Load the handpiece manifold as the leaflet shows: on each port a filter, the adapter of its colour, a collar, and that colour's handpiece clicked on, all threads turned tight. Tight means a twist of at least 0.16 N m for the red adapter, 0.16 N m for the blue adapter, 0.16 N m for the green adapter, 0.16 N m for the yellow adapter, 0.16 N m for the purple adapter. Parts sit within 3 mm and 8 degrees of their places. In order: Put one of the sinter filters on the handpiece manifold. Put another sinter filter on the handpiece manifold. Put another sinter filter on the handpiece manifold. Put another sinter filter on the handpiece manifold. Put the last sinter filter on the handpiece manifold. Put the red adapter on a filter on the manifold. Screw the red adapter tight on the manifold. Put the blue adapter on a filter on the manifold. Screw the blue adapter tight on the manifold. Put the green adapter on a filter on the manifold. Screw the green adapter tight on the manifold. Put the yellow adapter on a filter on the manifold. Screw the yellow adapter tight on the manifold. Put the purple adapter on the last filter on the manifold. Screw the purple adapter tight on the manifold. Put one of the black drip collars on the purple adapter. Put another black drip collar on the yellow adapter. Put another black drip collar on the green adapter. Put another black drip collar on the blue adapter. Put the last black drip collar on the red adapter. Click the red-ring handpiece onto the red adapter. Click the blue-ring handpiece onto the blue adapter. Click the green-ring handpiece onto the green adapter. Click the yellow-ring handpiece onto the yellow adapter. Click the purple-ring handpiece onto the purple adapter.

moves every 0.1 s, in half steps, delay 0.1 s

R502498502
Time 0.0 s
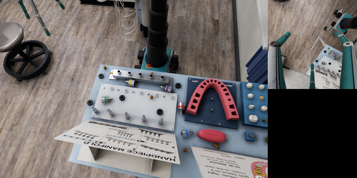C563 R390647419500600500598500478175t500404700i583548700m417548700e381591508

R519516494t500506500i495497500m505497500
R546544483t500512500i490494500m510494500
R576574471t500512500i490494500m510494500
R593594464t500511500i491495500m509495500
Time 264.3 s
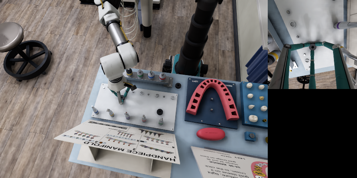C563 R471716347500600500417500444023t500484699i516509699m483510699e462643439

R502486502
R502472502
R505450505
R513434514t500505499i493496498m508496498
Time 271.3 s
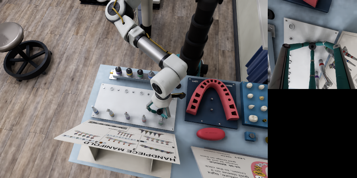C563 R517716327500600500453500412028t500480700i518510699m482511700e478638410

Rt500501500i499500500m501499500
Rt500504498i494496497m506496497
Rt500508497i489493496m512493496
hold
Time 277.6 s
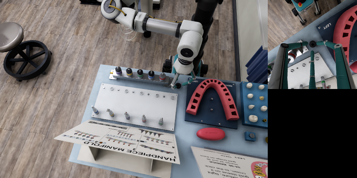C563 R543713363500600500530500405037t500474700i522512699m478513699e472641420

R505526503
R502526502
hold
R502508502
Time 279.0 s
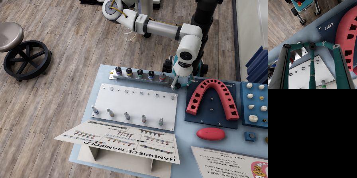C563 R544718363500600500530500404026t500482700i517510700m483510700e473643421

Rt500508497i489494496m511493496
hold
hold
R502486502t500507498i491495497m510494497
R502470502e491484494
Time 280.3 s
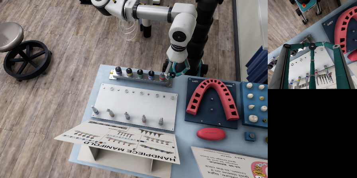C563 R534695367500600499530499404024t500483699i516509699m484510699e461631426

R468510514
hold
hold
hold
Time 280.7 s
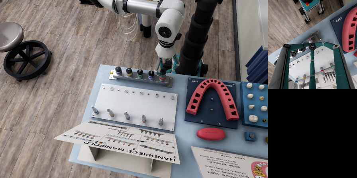C563 R523694371500600500530500405024t500483699i516509699m484510699e456628433

hold
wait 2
R502502502
R502508502
R500518502
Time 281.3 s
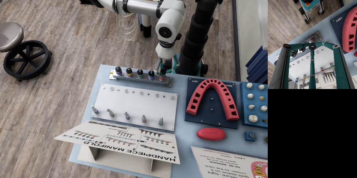C563 R523694371500600500530500405024t500483699i516509699m484510699e456628432

R502528502
R502534502
R502536502
R502524502
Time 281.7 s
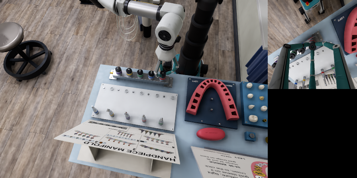C563 R523699371500600500530500404024t500483699i516509699m484510699e457630433

hold
Ri490496497m510494497
hold
hold
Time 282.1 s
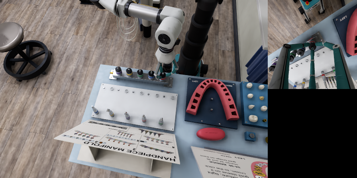C563 R523702371500600500530500405024t500483699i516509699m484510699e457631434

Rt500503499i495498499m505497498
R502498502500498500500t500499500i500499500m501500500
Ri501500500m499501500
R502496502t500498500i502500500m499501500
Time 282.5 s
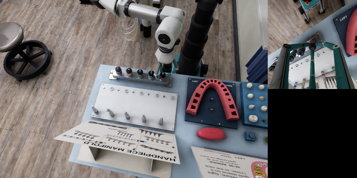C563 R523702371500600500530500405024t500482699i516510699m483510699e457631434

R502486502500502500500t500498500i502501500m498501500
R502470500t500501500i500500499m501500500
R499448496500504500500t500495500i504503500m496502500
R498426490t500494500e488464488
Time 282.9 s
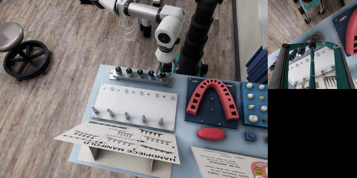C563 R523701371500600500530500405029t500480699i518510699m481511699e457630434

R492398479500506500500i504502501e488452480
R485380462500510500500e492448471
R471394432500518500500e501450461
R456422401500524500500e511464453
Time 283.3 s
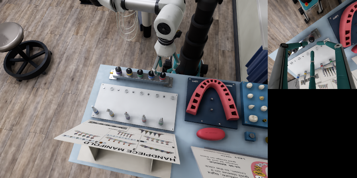C563 R522684367500600499526499404039t500474699i522513700m478513699e456623430

R446458378500530500500
R440480367500534500500t500499500
R437494366500536502500
R437500366500534502500
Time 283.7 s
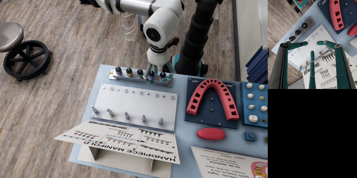C563 R513675348501600500510500400039t500474699i523513700m478513699e459619420

R440522371498532502500
R445546382498530502500
R459582416496522503500
R476604448496514503500e531532482
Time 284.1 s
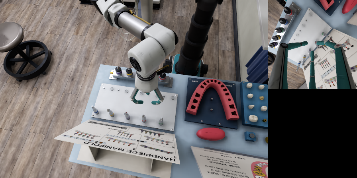C563 R502678324501600501489502401039t500473699i523513700m478513699e468619408

R490616478e520540500
R497610493e517540503
R500600500
R500586502
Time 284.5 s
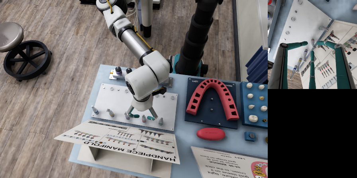C563 R498697317501600501483501401039t500473699i523513700m478513699e473624406

R503556504
hold
hold
R502498502
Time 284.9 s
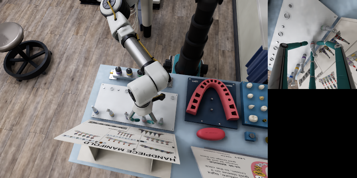C563 R498708317500600500483500401039t500473699i523513700m478513699e475629406

hold
hold
hold
R503508504
R503518504
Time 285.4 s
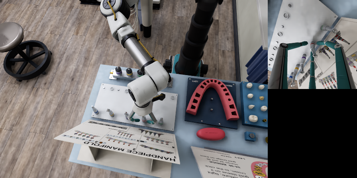C563 R498709317500600500483500401039t500473699i523513700m478513699e475629406

R503524504
R502522502
R502514502
hold
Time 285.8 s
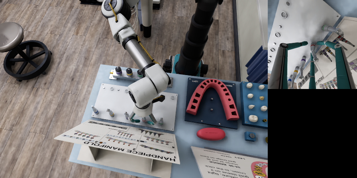C563 R498713317500600500483500401039t500473699i523513700m478513699e476631407

hold
hold
Rt500504500i495498500m504498500
hold
Rt500504500i495497500m504498500
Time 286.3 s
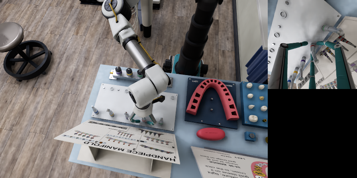C563 R498714317500600500483500401035t500475699i520512700m479512699e476632407

Rt500504500i496497500m504498500
Rt500504500i496497500m504498500
Rt500504500i495497500m504498500
Rt500504500i495498500m504498500
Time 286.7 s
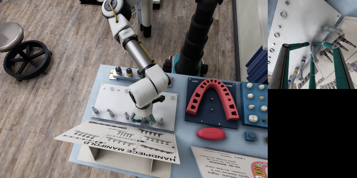C563 R498714317500600500483500401023t500481699i515508700m484509699e476632407

Rt500504500i495497499m504497500
Rt500504500i499500499m504497500
Rt500504501m499500500
Rt500504501m499501500
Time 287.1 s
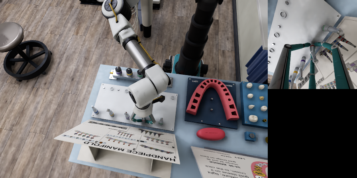C563 R498714317500600500483500401017t500485699i513507700m487507700e476632407

Rt500501500i497499499m503498499
Rt500504497i492495497m510495497
Rt500502498i493495498m508496498
Rt500503498
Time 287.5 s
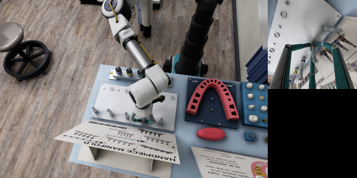C563 R498714317500600500483500401016t500487699i513508699m487507700e476632407

Rt500504499i492496498
hold
hold
R502484502
R502468502
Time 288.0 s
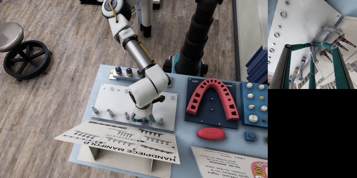C563 R498714317500600500483500401015t500487699i513507699m487507700e476632407

R502442502
R506422509
R519410537e463468521
R536414572498500500500i493495497m508496497
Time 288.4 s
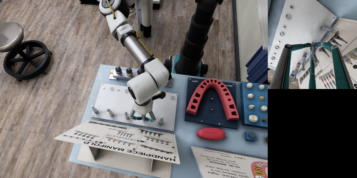C563 R498706317500600500483500401015t500487699i513507700m487507700e474629407

R552432610t500505499i492495497m509496497
R563452636t500506498i491494496m510495496
R572468649500500500500
R574474653500500500500i490495497
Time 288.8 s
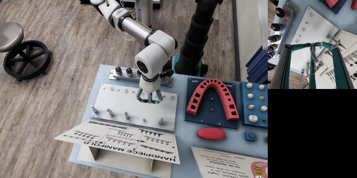C563 R506693333499600498483498401014t500487699i513506699m488507700e465626417

R574474653498500500500e459498571
R571478647e466496564
R560496621
R545518587
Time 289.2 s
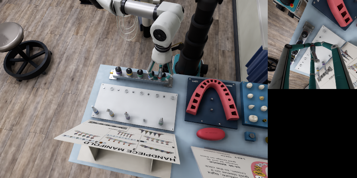C563 R519689363499600495483495402014t500487699i513506700m488507699e457627430

R526522548
hold
hold
hold
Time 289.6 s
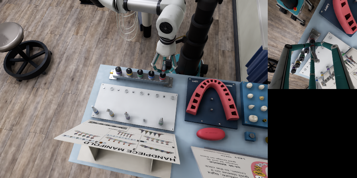C563 R523692371499600496483496401014t500487699i513506700m488507699e456629434

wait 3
Ri489495496
R504502501
R504506501
R504510501
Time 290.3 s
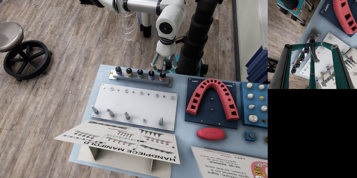C563 R523692371499600497483497401014t500487699i513506700m488507699e456629434

R504510501
R502510502
R502510502t501506498m508496497
R502512502
